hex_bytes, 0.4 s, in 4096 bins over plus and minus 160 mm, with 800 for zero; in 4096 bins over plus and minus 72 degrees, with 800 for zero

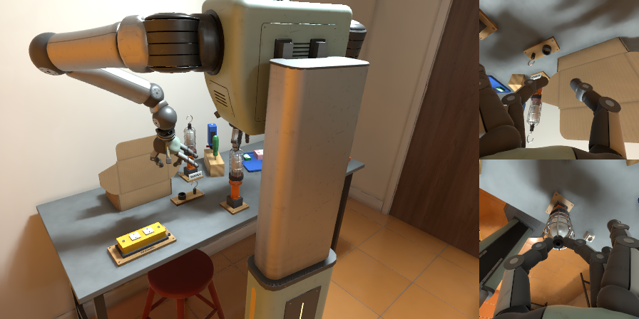R 13 488 1138, 0 100 -1, 25 1 97, 11, tips 0 -17 144, 23 78 145, 0 12 145, -23 78 145. L -240 541 1068, -8 91 41, -98 0 -18, 34, tips 0 27 145, 23 -103 129, 0 -25 147, -23 -102 129. Camera 1518, 2 43 90, 100 -5 0

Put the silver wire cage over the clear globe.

80D7FF84B8057FA522FEE800800800800800800800800800800800800800800800800800800BA0800800800800800800800800800800800800
